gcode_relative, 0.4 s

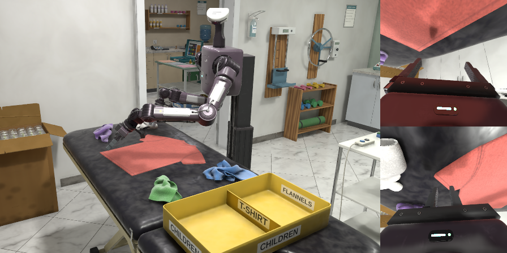R 437 -121 917, 39 18 -90, -42 91 0, 29. L 696 236 935, 65 -18 -74, 31 95 4, 110. Base. Camera 716 1945 1576, -23 -92 -31, -97 24 2

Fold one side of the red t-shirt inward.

T1 G91 G1 X-0.1 Y-0.3 Z0.0
T2 G91 G1 X27.2 Y-56.0 Z6.7 A0.0 B3.4 C11.3 S110.0
